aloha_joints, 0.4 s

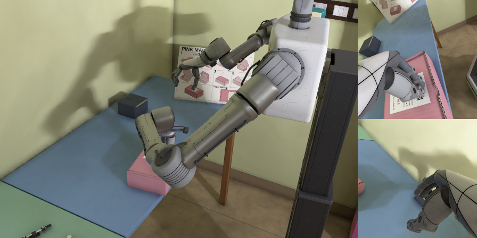R joints 23 72 -55 140 12 -64 75, 507 -259 266, 14 5 -99, 98 15 15, 61, tips 12 12 134, 25 89 135, 7 90 136, -11 90 131. L joints 35 37 -56 97 -119 60 157, 462 49 93, -4 15 -99, -23 96 15, 0, tips 17 -42 134, 25 -54 135, 6 -53 135, -11 -56 131. Torso joints 897. Base. Camera 10 1306 1051, 27 -82 -51, -94 -33 3
[0.617, 0.644, -0.978, 1.687, -2.084, 1.048, 2.734, 0.00, 0.017, -0.042, 0.134, 0.025, -0.054, 0.135, 0.006, -0.053, 0.135, -0.011, -0.056, 0.131, 0.400, 1.250, -0.958, 2.438, 0.202, -1.110, 1.312, 0.59, 0.012, 0.012, 0.134, 0.025, 0.089, 0.135, 0.007, 0.090, 0.136, -0.011, 0.090, 0.131, 0.897, 0.000, 0.000, 0.000]

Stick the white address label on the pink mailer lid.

[0.678, 0.619, -0.955, 1.582, -2.012, 1.063, 2.649, 0.00, 0.018, -0.045, 0.133, 0.024, -0.053, 0.135, 0.006, -0.053, 0.135, -0.011, -0.056, 0.131, 0.511, 1.359, -0.840, 2.306, 0.533, -1.097, 1.349, 0.59, 0.013, 0.012, 0.134, 0.025, 0.089, 0.135, 0.007, 0.090, 0.136, -0.011, 0.090, 0.131, 0.898, 0.000, 0.000, 0.000]
